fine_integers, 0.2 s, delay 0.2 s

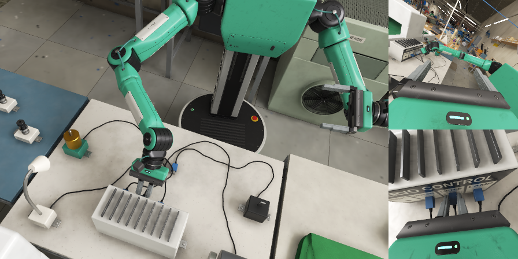R 811 -348 60, 61 -14 -78, -22 -98 0, 19. L 588 150 374, -6 -100 -8, -93 3 35, 110. Camera 1195 -249 993, -59 4 -80, -9 99 11
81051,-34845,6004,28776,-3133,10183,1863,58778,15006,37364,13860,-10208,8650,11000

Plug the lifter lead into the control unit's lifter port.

80901,-34780,6316,28777,-3137,10180,3363,58616,15023,37431,13845,-10226,8664,11000
